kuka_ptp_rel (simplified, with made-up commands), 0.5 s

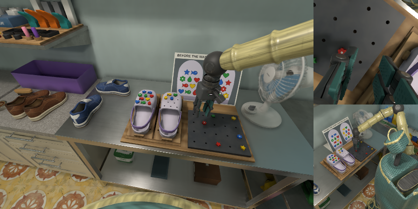R joints 134 17 48 113 -54 -56 38, 632 20 159, 0 1 -100, -49 87 0, 35. Torso joints 659. Base. Camera 127 32 614, 68 29 -67, 39 -92 0

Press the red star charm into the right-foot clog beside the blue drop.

PTP_REL {A1 1.66, A2 6.13, A3 -8.76, A4 9.69, A5 -7.65, A6 7.27, A7 6.43}
